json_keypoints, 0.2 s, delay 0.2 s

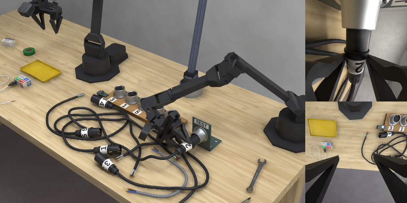R 300 -471 320, -3 -2 -100, 1 100 -2, 66. L 383 193 67, 19 89 -41, 5 40 91, 35. Camera 1398 772 1069, -67 -47 -57, -55 84 -5
{"right": {"points": [303.6, -468.8, 440.3, 299.9, -514.4, 321.4, 301.1, -428.5, 319.4]}, "left": {"points": [360.4, 86.1, 115.4, 384.1, 204.6, 91.9, 381.5, 182.3, 41.6]}}

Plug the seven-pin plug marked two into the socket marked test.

{"right": {"points": [303.6, -468.8, 440.3, 299.8, -514.4, 321.4, 300.9, -428.4, 319.5]}, "left": {"points": [360.6, 85.8, 116.3, 383.9, 203.4, 90.6, 381.5, 182.8, 44.2]}}
